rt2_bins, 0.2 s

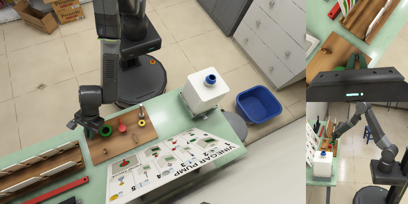R 549 -415 790, 29 -35 -89, -77 -64 0, 12. Camera 829 -269 1546, -38 21 -90, 42 91 4

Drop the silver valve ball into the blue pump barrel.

0 127 128 128 128 128 128 254
